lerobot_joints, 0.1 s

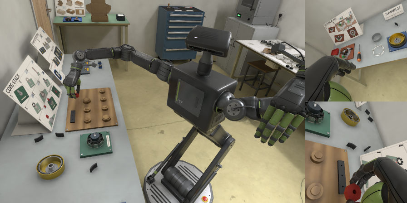R joints 113 84 -110 76 118 -66 -48, 452 -525 107, 0 0 -100, 83 56 0, 25, tips 14 26 124, 24 67 125, 6 66 125, -10 41 57, -22 41 51. L joints 30 124 17 97 124 -93 15, 280 402 439, 0 0 -100, -100 0 0, 96, tips 15 12 123, 21 -106 124, 4 -106 125, -13 -107 122, -28 -104 102. Torso joints 346. Base. Camera 804 495 774, -57 -60 -56, -76 65 7
{"right_j1.pos": 113.0, "right_j2.pos": 84.4, "right_j3.pos": -110.4, "right_j4.pos": 76.5, "right_j5.pos": 117.8, "right_j6.pos": -66.2, "right_j7.pos": -47.7, "right_grip.pos": 26, "right_thumb_x.pos": 14.2, "right_thumb_y.pos": 25.9, "right_thumb_z.pos": 124.0, "right_index_x.pos": 23.8, "right_index_y.pos": 66.5, "right_index_z.pos": 125.2, "right_middle_x.pos": 6.0, "right_middle_y.pos": 65.6, "right_middle_z.pos": 125.0, "right_ring_x.pos": -10.2, "right_ring_y.pos": 41.4, "right_ring_z.pos": 56.5, "right_little_x.pos": -21.6, "right_little_y.pos": 41.3, "right_little_z.pos": 51.2, "left_j1.pos": 30.5, "left_j2.pos": 123.8, "left_j3.pos": 16.6, "left_j4.pos": 97.5, "left_j5.pos": 124.4, "left_j6.pos": -93.1, "left_j7.pos": 15.4, "left_grip.pos": 100, "left_thumb_x.pos": 15.0, "left_thumb_y.pos": 12.0, "left_thumb_z.pos": 123.1, "left_index_x.pos": 21.1, "left_index_y.pos": -105.6, "left_index_z.pos": 124.2, "left_middle_x.pos": 4.0, "left_middle_y.pos": -106.2, "left_middle_z.pos": 125.3, "left_ring_x.pos": -12.6, "left_ring_y.pos": -106.9, "left_ring_z.pos": 121.5, "left_little_x.pos": -28.2, "left_little_y.pos": -104.4, "left_little_z.pos": 102.2, "t1.pos": 346.2, "forward.pos": 0.0, "left.pos": 0.0, "turn_left.pos": 0.0}

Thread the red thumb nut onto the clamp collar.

{"right_j1.pos": 113.3, "right_j2.pos": 76.3, "right_j3.pos": -114.2, "right_j4.pos": 75.6, "right_j5.pos": 128.7, "right_j6.pos": -72.2, "right_j7.pos": -65.7, "right_grip.pos": 11, "right_thumb_x.pos": 16.4, "right_thumb_y.pos": 42.9, "right_thumb_z.pos": 119.0, "right_index_x.pos": 22.4, "right_index_y.pos": 57.1, "right_index_z.pos": 122.4, "right_middle_x.pos": 5.9, "right_middle_y.pos": 57.9, "right_middle_z.pos": 122.3, "right_ring_x.pos": -10.2, "right_ring_y.pos": 43.2, "right_ring_z.pos": 55.7, "right_little_x.pos": -21.1, "right_little_y.pos": 41.3, "right_little_z.pos": 51.1, "left_j1.pos": 30.3, "left_j2.pos": 124.0, "left_j3.pos": 16.7, "left_j4.pos": 97.1, "left_j5.pos": 124.5, "left_j6.pos": -93.1, "left_j7.pos": 15.3, "left_grip.pos": 100, "left_thumb_x.pos": 15.0, "left_thumb_y.pos": 12.0, "left_thumb_z.pos": 123.1, "left_index_x.pos": 21.1, "left_index_y.pos": -105.6, "left_index_z.pos": 124.2, "left_middle_x.pos": 4.0, "left_middle_y.pos": -106.2, "left_middle_z.pos": 125.3, "left_ring_x.pos": -12.6, "left_ring_y.pos": -106.9, "left_ring_z.pos": 121.5, "left_little_x.pos": -28.2, "left_little_y.pos": -104.4, "left_little_z.pos": 102.2, "t1.pos": 344.7, "forward.pos": 0.0, "left.pos": 0.1, "turn_left.pos": 0.0}
